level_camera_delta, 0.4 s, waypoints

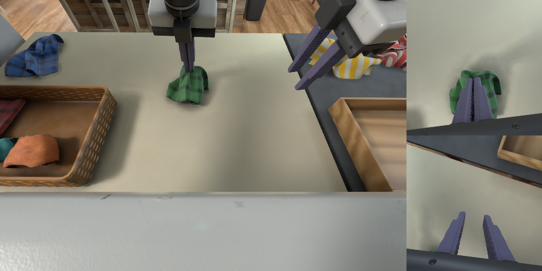R 209 239 289, 1 98 21, 17 21 -96, 36. L -40 301 403, -1 97 24, 100 1 -3, 2. Base. Head 0 60. Camera 1144, 0 87 50, 100 0 0

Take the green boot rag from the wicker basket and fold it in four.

R500500500500500500500 L500534547486496499498 B500500500
